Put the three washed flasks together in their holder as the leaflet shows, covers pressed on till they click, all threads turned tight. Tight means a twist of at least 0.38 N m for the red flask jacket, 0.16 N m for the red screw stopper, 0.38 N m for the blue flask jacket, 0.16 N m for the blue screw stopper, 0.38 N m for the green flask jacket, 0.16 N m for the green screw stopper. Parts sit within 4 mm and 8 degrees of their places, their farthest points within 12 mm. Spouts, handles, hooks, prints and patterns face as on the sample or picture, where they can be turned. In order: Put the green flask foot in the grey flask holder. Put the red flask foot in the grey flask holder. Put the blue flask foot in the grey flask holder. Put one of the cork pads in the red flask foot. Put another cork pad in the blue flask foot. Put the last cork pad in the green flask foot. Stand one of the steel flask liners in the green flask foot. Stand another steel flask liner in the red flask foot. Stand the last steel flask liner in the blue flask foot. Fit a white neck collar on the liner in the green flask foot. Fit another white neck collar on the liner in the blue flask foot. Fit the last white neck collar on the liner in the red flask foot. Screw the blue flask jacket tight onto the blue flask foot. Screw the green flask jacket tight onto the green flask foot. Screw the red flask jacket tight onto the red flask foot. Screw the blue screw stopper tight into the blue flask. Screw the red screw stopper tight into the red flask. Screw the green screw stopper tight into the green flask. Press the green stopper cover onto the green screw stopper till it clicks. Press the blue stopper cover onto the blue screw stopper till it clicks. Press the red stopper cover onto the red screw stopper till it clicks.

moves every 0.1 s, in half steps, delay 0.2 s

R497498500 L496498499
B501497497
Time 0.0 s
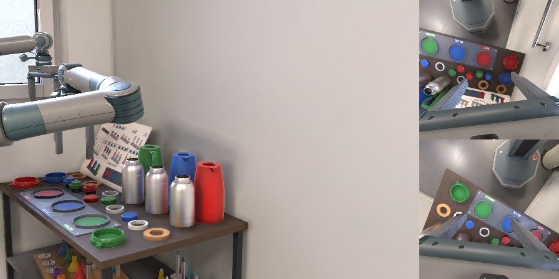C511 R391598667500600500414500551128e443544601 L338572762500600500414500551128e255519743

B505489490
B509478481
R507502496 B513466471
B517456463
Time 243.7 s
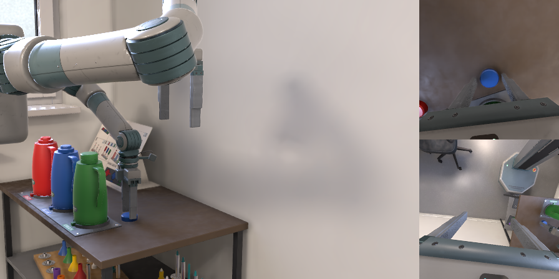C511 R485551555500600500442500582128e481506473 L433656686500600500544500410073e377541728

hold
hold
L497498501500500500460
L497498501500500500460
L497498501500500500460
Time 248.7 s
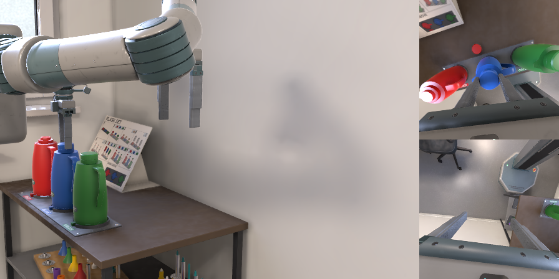C511 R484551554500600500442500582128e481506474 L372599710501600501550500414056e294511738

L497494501498494499500
L497494501500490500500
L496494499500490500500
hold
hold
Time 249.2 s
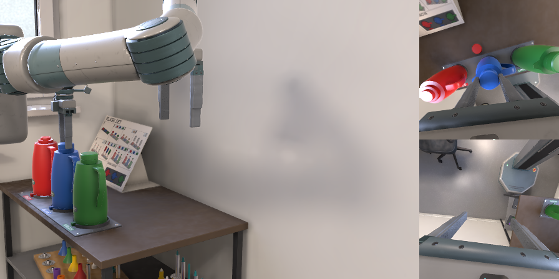C511 R485550555500600500442500582128e481506474 L372599711501600500553500416056e294512738

L498494499
hold
L498494499500500500517
hold
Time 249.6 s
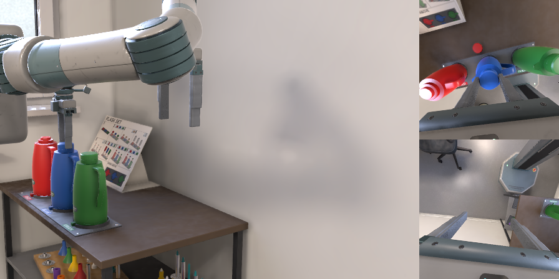C511 R484550555500600500442500582128e481506474 L372599711500600500555500416056e293511738

hold
hold
L500498500
L500482500
L501464503
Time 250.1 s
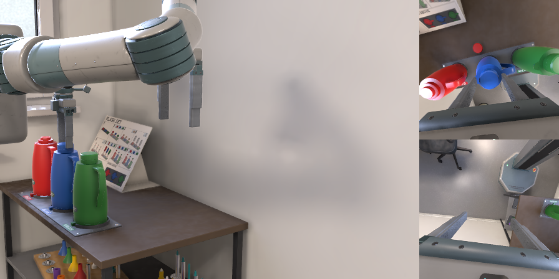C511 R484550555500600500442500582128e481506474 L372599711500600500555500416073e293511738

L511454521500498500500
L527458544500496500500
L544486572500492500500
L555518588500492500500
